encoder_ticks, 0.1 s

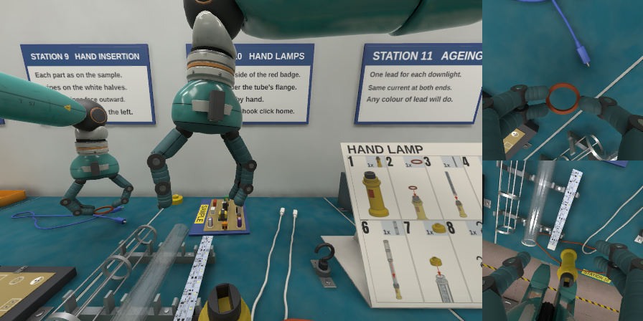R joints 101 30 -73 89 98 -86 148, 430 49 187, -5 9 -99, 37 -93 -10, 82, tips 0 -51 145, 12 49 147, -12 49 146. L joints 84 51 -79 48 -84 79 -38, 608 345 70, -1 0 -100, 61 -79 -1, 33, tips 0 27 130, 12 -23 131, -12 -24 130. Torso joints 476. Base. Camera 201 -1 283, 98 -1 -20, -1 -100 0
3194,2392,1217,3058,3160,1067,3729,82,0,-51,145,12,49,147,-12,49,146,3009,2624,1144,2599,1087,2946,1617,33,0,27,130,12,-23,131,-12,-24,130,476,0,0,2048

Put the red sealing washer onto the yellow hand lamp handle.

3194,2393,1217,3058,3160,1067,3729,82,0,-51,145,12,49,146,-12,49,146,3029,2640,1148,2617,1091,2969,1625,18,0,23,128,12,-20,130,-12,-21,129,476,0,0,2048
